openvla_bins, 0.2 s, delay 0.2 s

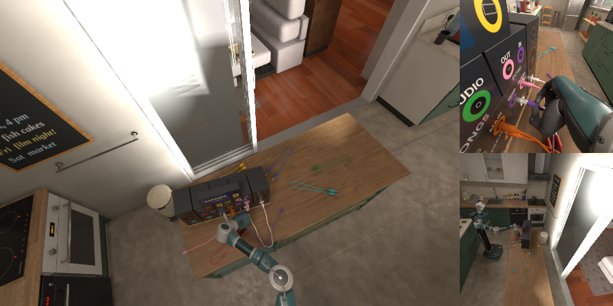R 69 354 1228, 2 1 100, 97 -26 -2, 1, tips 18 34 107, 19 55 109, 6 45 63, -10 43 56, -22 42 51. Base. Camera 2213, -14 -52 -84

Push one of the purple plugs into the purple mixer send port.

128 128 129 128 128 128 0 127 123 131 127 132 132 128 128 128 128 128 128 128 128 128 128 128 128
